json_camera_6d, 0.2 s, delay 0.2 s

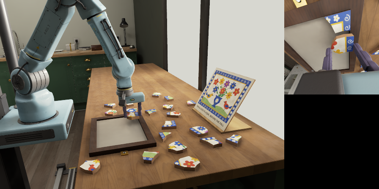R -65 84 879, 6 95 31, 98 -11 17, 50. Base. Camera 397, -5 -95 -30
{"arm": {"position": [-0.065, 0.084, 0.879], "rotation": [-0.193, -0.290, 0.937, 0.980, -0.111, 0.168], "gripper": 0.050}, "base": [0.000, 0.000, 0.000]}

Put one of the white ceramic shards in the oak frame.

{"arm": {"position": [-0.065, 0.085, 0.880], "rotation": [-0.202, -0.291, 0.935, 0.978, -0.112, 0.176], "gripper": 0.041}, "base": [0.000, 0.000, 0.000]}
